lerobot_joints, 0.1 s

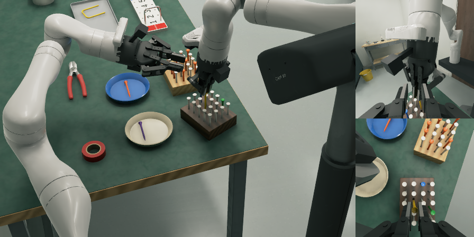R joints 22 46 -30 57 29 68 159, 622 39 135, 25 9 -97, 47 -88 4, 10. L joints -21 81 -83 37 1 93 97, 650 113 208, -31 -92 -22, -93 35 -15, 24. Camera -556 293 1145, 72 -11 -68, -18 -98 -3
{"right_j1.pos": 22.5, "right_j2.pos": 46.1, "right_j3.pos": -29.6, "right_j4.pos": 57.5, "right_j5.pos": 28.7, "right_j6.pos": 67.9, "right_j7.pos": 159.0, "right_grip.pos": 11, "left_j1.pos": -20.6, "left_j2.pos": 81.3, "left_j3.pos": -82.6, "left_j4.pos": 36.8, "left_j5.pos": 1.4, "left_j6.pos": 93.2, "left_j7.pos": 96.7, "left_grip.pos": 28}

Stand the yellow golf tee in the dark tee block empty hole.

{"right_j1.pos": 22.5, "right_j2.pos": 46.3, "right_j3.pos": -29.3, "right_j4.pos": 59.3, "right_j5.pos": 29.2, "right_j6.pos": 65.8, "right_j7.pos": 158.1, "right_grip.pos": 8, "left_j1.pos": -20.6, "left_j2.pos": 81.3, "left_j3.pos": -82.7, "left_j4.pos": 36.9, "left_j5.pos": 1.4, "left_j6.pos": 93.2, "left_j7.pos": 96.7, "left_grip.pos": 28}
